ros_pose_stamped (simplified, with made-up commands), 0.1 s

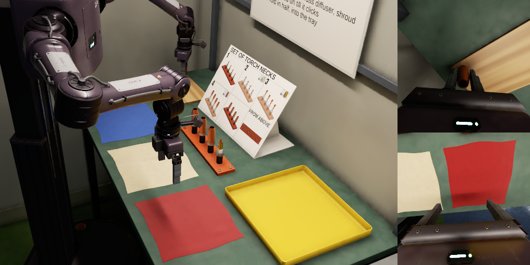R 400 -242 161, 0 0 -100, 49 -87 0, 110. L 345 669 39, -1 0 -100, -10 -99 0, 29. Base. Camera 550 -1287 970, -5 84 -54, 100 8 3
right_pose: {position: {x: 0.4000, y: -0.2423, z: 0.1613}, orientation: {x: -0.968, y: -0.251, z: 0.000, w: 0.000}}
right_gripper: {position: 0.1100}
left_pose: {position: {x: 0.3445, y: 0.6689, z: 0.0394}, orientation: {x: 0.999, y: -0.050, z: -0.003, w: 0.000}}
left_gripper: {position: 0.0285}
base: {forward: 0.0000, left: 0.0000, turn_left: 0.000}

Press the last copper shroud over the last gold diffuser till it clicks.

right_pose: {position: {x: 0.3998, y: -0.2423, z: 0.1613}, orientation: {x: -0.968, y: -0.251, z: -0.001, w: 0.000}}
left_pose: {position: {x: 0.3440, y: 0.6692, z: 0.0398}, orientation: {x: 0.999, y: -0.050, z: -0.001, w: 0.000}}
